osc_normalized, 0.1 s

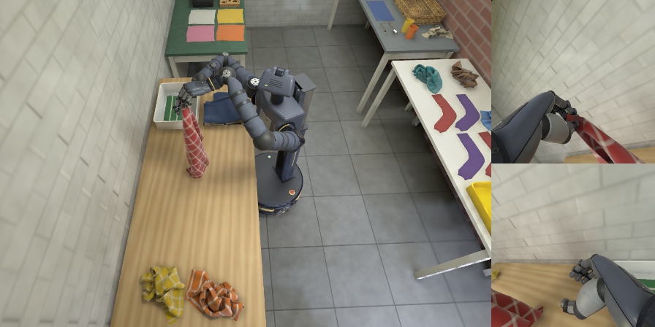R 530 -255 262, 34 71 -62, 90 -43 0, 43, tips 15 18 124, 21 76 126, 4 76 125, -13 76 122, -28 79 109. L 544 12 591, 62 -3 -79, -79 5 -62, 0, tips 16 -47 121, 22 -59 126, 4 -54 124, -12 -51 122, -28 -53 109. Base. Camera 660 885 1423, -23 -48 -85, -90 44 -1

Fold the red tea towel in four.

[0.000, 0.000, 0.000, 0.000, 0.000, 0.000, 0.09, 0.000, 0.000, 0.000, 0.000, 0.000, 0.000, 0.000, 0.000, 0.000, 0.000, 0.000, 0.000, 0.000, 0.000, 0.000, 0.000, 0.000, 0.000, 0.000, 0.000, 0.000, 1.00, 0.000, 0.000, 0.000, 0.000, 0.000, 0.000, 0.000, 0.000, 0.000, 0.000, 0.000, 0.000, 0.000, 0.000, 0.000, 0.000, 0.000, 0.000]
